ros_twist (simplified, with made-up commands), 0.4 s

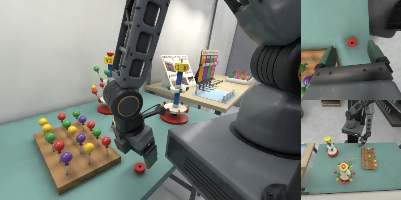R 254 229 73, 12 -32 -94, -94 -34 0, 84. Base. Camera -72 400 365, 81 -49 -34, -49 -87 7

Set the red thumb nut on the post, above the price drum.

twist: {linear: {x: 0.000, y: -0.004, z: -0.011}, angular: {x: 0.00, y: 0.00, z: 0.00}}
gripper: {position: 0.052}
cmd_vel: {linear: {x: 0.000, y: 0.000}, angular: {z: 0.000}}
